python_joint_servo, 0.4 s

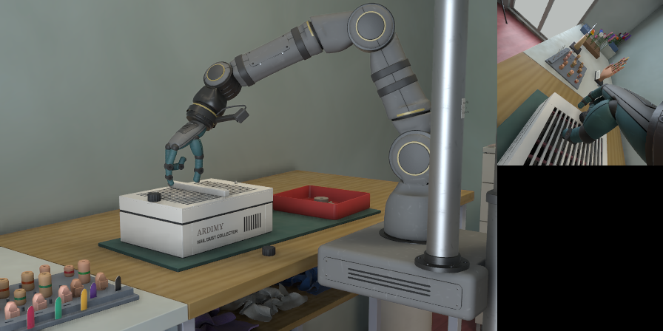R joints -14 15 14 101 35 45 -71, 425 282 152, 0 0 -100, 23 97 0, 30, tips 13 10 104, 13 69 105, 5 36 63. Torso joints 457. Base. Camera -517 1225 385, 63 -76 -15, -77 -63 -1
arm.servo_j([-0.244, 0.261, 0.247, 1.758, 0.612, 0.781, -1.239])
arm.gripper.move(0.030)
arm.move_thumb(0.013, 0.010, 0.104)
arm.move_index(0.013, 0.069, 0.105)
arm.move_middle(0.005, 0.036, 0.063)
torso.move(0.457)
base.move(0.000, 0.000, 0.000)

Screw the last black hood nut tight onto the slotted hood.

arm.servo_j([-0.158, 0.307, 0.296, 1.710, 0.634, 1.032, -1.591])
